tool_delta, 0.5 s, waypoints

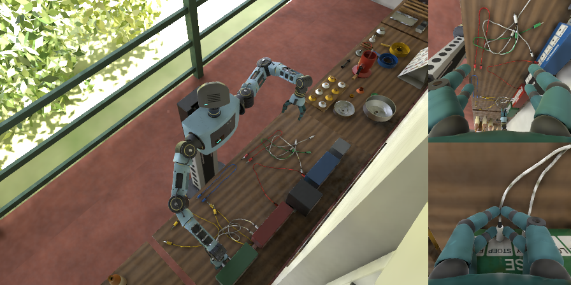R -50 1749 325, 0 100 -1, 70 0 72, 0, tips 19 -7 132, 19 9 132, -19 12 130, -19 -11 130. L 403 1458 1105, -15 96 -22, 83 0 -55, 88, tips 19 52 131, 19 -52 131, -19 -52 131, -19 52 131. Base. Camera 2594, -4 85 53, 100 5 0

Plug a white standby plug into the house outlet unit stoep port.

R492500499500500500499t500525484i500464475m500468480r500531480 L500499500t500499500i500500500m500500500r500500499 B500500500
